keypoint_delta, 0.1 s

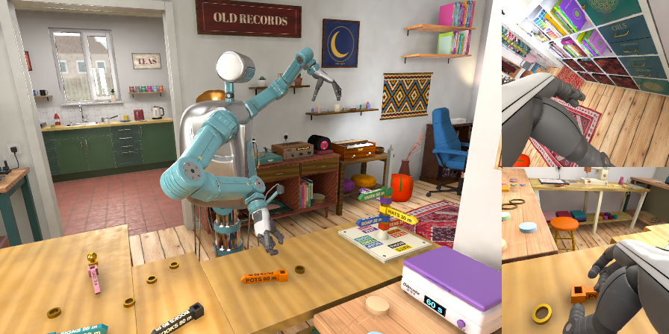R 73 483 803, 53 83 -18, -33 1 -94, 28, tips 16 17 107, 16 77 107, 6 44 74. L 358 64 1450, 0 100 0, -99 0 11, 96, tips 15 12 123, 21 -106 124, 4 -106 125. Base. Camera 559, -1 26 97, 100 3 0

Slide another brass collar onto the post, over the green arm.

R465506490499500491494500493t500500500i500500500m500500500 L500500500 B500500500
